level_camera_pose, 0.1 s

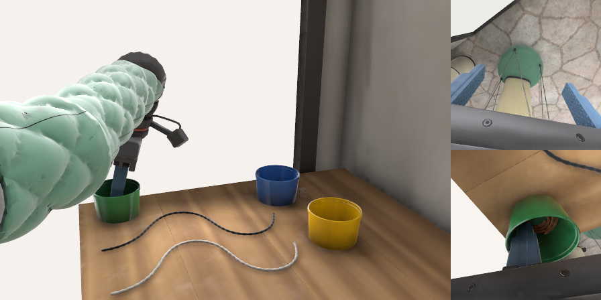R -191 328 695, -25 97 -3, 10 0 -99, 0. L -622 -42 377, 0 100 0, 89 0 -45, 110. Camera 354, 0 33 94, 100 1 0
R452582424475597497510500401000 L345490344500600500589500455110

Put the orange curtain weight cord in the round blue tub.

R452584423476597498510500401000
